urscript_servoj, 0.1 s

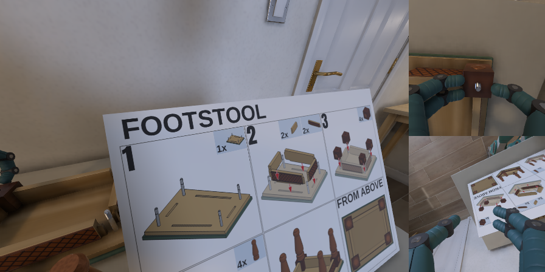R joints 88 90 -54 119 112 -102 -36, 354 -303 1112, 0 0 -100, 0 100 0, 51, tips 0 -35 145, 12 33 146, -12 33 146. L joints 56 87 -70 103 -93 65 53, 395 431 829, 1 0 -100, 93 38 1, 36, tips 0 29 130, 12 -25 131, -12 -25 131. Torso joints 483. Base. Head 0 28. Camera 199 0 1066, 88 0 -47, 0 -100 0
servoj([1.5362, 1.5655, -0.9370, 2.0815, 1.9536, -1.7718, -0.6260]) # right
rq_move(151) # right
set_thumb([0.000, -0.035, 0.145]) # right
set_index([0.012, 0.033, 0.146]) # right
set_middle([-0.012, 0.033, 0.146]) # right
servoj([0.9800, 1.5219, -1.2178, 1.8030, -1.6278, 1.1311, 0.9199]) # left
rq_move(181) # left
set_thumb([0.000, 0.029, 0.130]) # left
set_index([0.012, -0.025, 0.131]) # left
set_middle([-0.012, -0.025, 0.131]) # left
set_torso([0.483])
set_base([0.000, 0.000, 0.0000])
set_head([0.0007, 0.4891])

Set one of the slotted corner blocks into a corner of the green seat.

servoj([1.5369, 1.5637, -0.9374, 2.0809, 1.9533, -1.7726, -0.6247]) # right
rq_move(152) # right
set_index([0.012, 0.034, 0.146]) # right
set_middle([-0.012, 0.034, 0.146]) # right
servoj([0.9698, 1.5113, -1.2219, 1.7918, -1.6378, 1.1197, 0.9186]) # left
rq_move(211) # left
set_thumb([0.000, 0.007, 0.118]) # left
set_index([0.012, -0.008, 0.123]) # left
set_middle([-0.012, -0.008, 0.123]) # left
